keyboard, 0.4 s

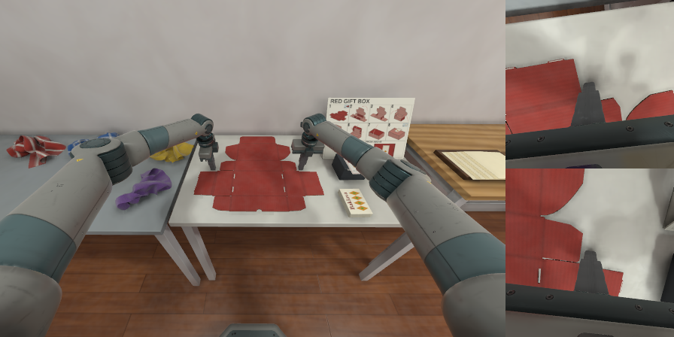R 236 622 665, 0 99 14, 100 0 0, 0. L -195 623 663, 0 99 14, 1 -14 99, 0. Base. Head 0 43. Camera 1436, 0 69 72, 100 0 0

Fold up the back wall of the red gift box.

R> a10 r2 s22 L> a3 r3 s26
